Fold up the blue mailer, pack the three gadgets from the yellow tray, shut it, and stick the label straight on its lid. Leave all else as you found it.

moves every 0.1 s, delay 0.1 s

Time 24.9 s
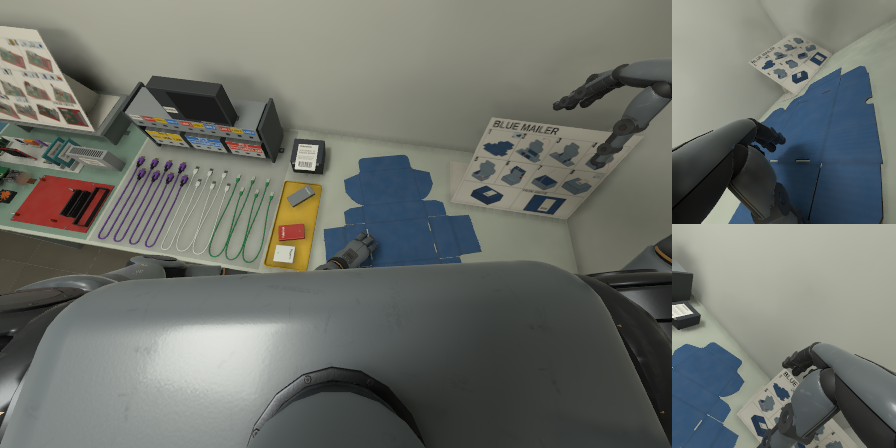C569 R603571323501600500495500600096t517487622i529606623m506607625r482607621e609594251 L521682296521595523435531430096t517512621i529394623m506393625r482393621e414607265 E497569

L502476495500499499500t500497501e493495503
L512471489497496499500t500501501
L526481483494491500500t500503500
L537490477492488501500
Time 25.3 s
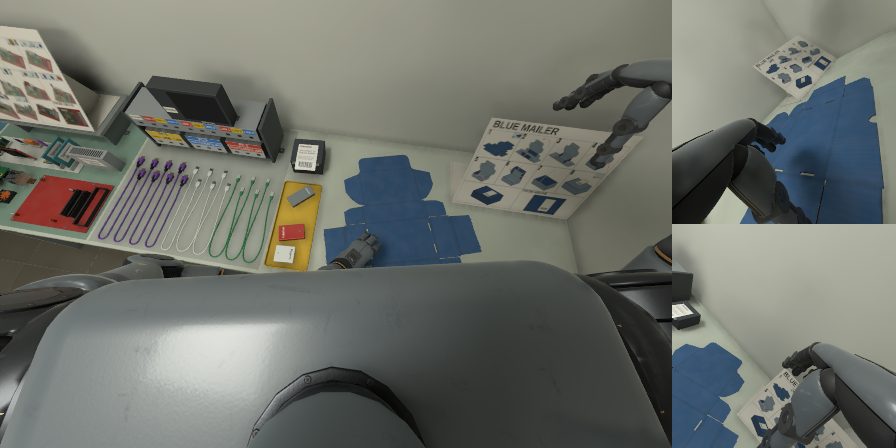C569 R603571323501600500495500600096t517487622i529606623m506607625r482607621e609594250 L525674292521596520438529427096t517511622i529394623m506393625r482393621e414606265 E497569

L541493476491487501500e543521481
L542494476491486500500e547517480
L541495476491487500500e548514477
L539495477491487500500e548509476
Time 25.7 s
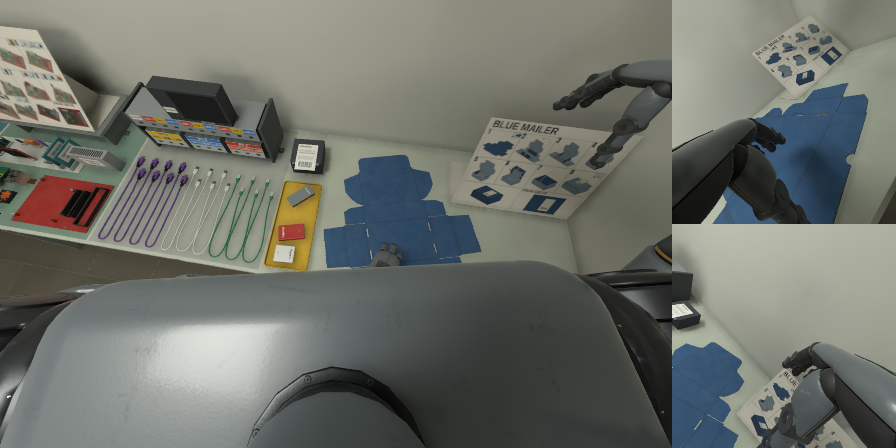C569 R603571323501600500495500600096t517487622i529606623m506607625r482607621e609594251 L542671282517598511454518413096t517513622i529394623m506393625r482393621e430615257 E497569

L536495479491488501500e546505478
L527496485494491500500
L513498493
hold
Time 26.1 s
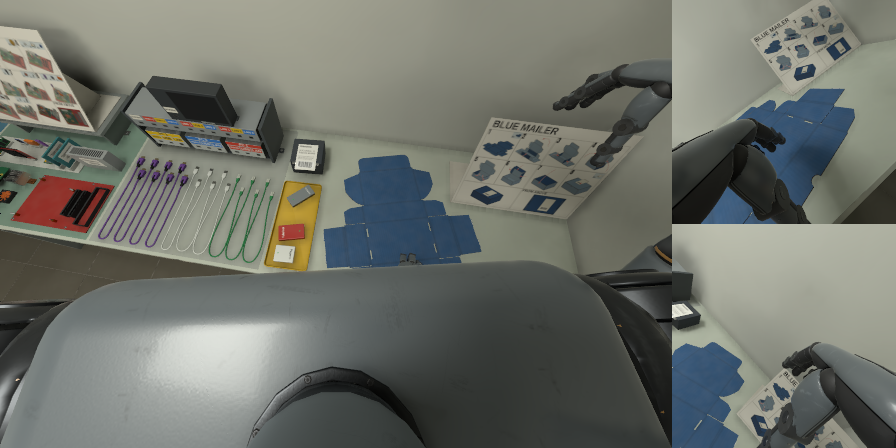C569 R603571323501600500495500600096t517487622i529606623m506607625r482607621e609594251 L555670274515599503468508405096t517513622i529394623m506393625r482393621e449617248 E497569

L498500500
hold
hold
hold
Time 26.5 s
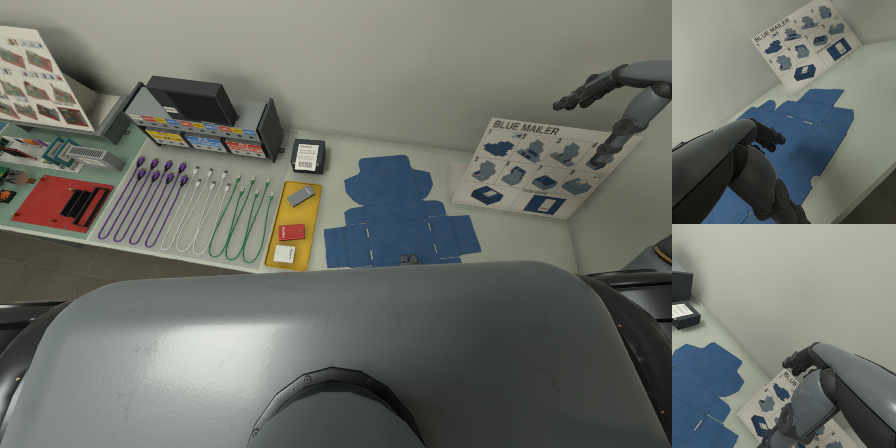C569 R603571323501600500495500600096t517487622i529606623m506607625r482607621e609594250 L556670274516599503468508406096t517513622i529394623m506393625r482393621e450617248 E497569

R499500500500499500500
R495500502500495499500
R490501505500491497500
R485502507500486496500
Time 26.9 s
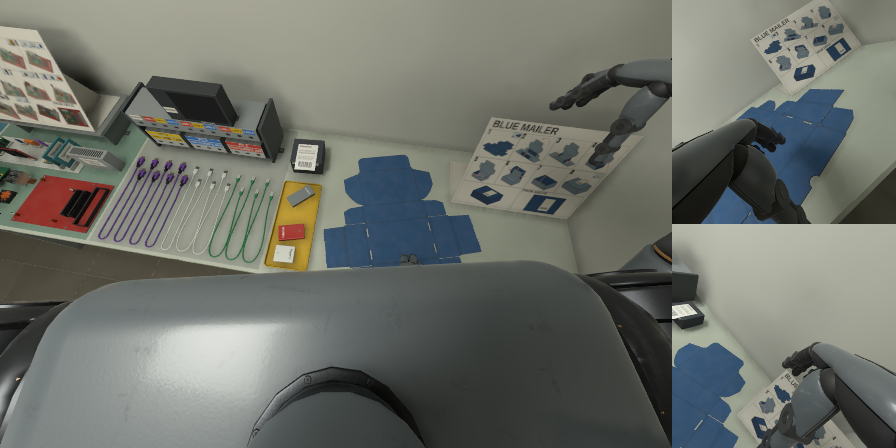C569 R602571324502600500490500599096t517487622i529606623m506607625r482607621e609594251 L555670274515599503468508406096t517513622i529394623m506393625r482393621e450617248 E497569

R481503508500481495500e505494503
R477504509500476494500e507492503
R472505509501472493500e507491505
R467507509501469494500e506492507
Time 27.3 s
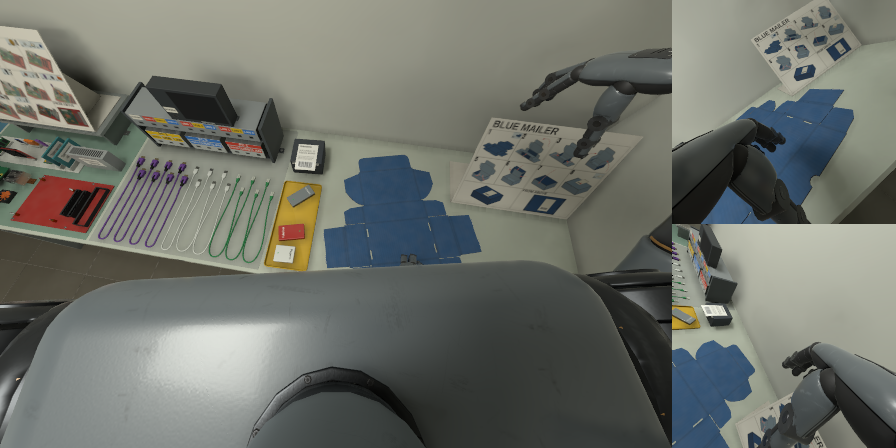C569 R591573328512599503455503589096t517487622i529606623m506607625r482607621e611591253 L555670274515599503468508406096t517513622i529394623m506393625r482393621e450617248 E497569

R464509508501465494500e507490507
R461511506502462495500e506489508
R458514503502460496500e507488508
R457516501502458498500e508487508
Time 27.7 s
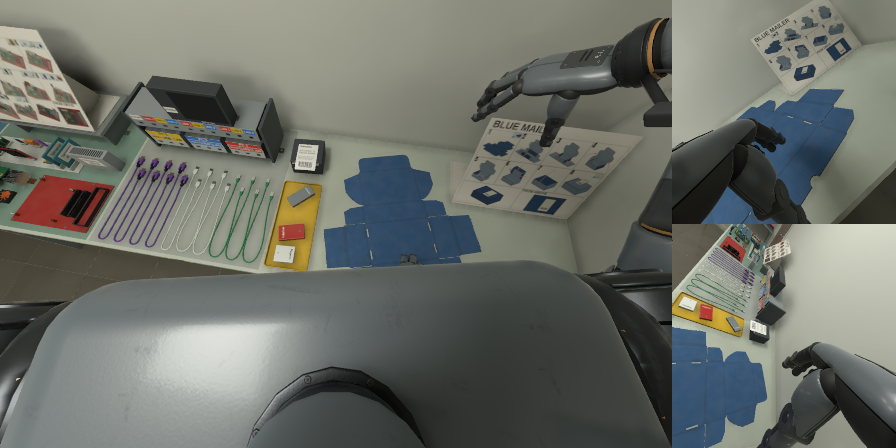C569 R577577331516598511419507558096t517487622i529606623m506607625r482607621e614587256 L555670274516599503468508406096t517513622i529394623m506393625r482393621e450617248 E497569

R457519498502457500500e508485508
R457521494502457503500e508485507
R458523491502458506500e508484507
R461525488501460509500e508483507
